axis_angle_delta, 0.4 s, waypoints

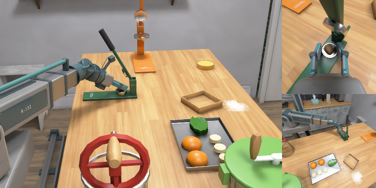R 446 667 51, 66 48 -57, 59 -81 0, 45. Camera 439 -736 689, 6 90 -44, 100 -8 -1

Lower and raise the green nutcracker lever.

position: -5.3 -2.8 3.6; rotation: -0.16 0.17 -0.97 3.1
